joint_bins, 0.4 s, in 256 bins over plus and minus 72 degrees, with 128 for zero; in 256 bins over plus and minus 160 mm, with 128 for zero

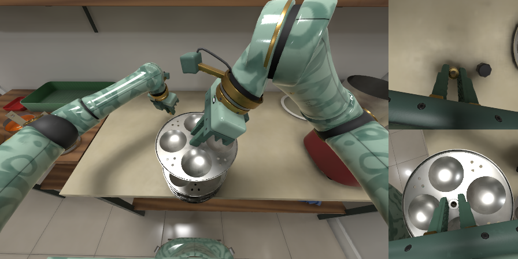R joints 87 21 -51 128 130 -122 -123, 374 0 233, 4 47 -88, 100 -6 1, 17. L joints 83 24 -67 79 92 -99 -126, 650 117 61, 28 -14 -95, -43 -90 1, 16. Torso joints 220. Base. Camera 196 1 469, 64 1 -77, 1 -100 0

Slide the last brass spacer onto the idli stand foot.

123 128 127 130 123 129 126 1 128 128 128 128 128 128 128 0 128 128 128 128
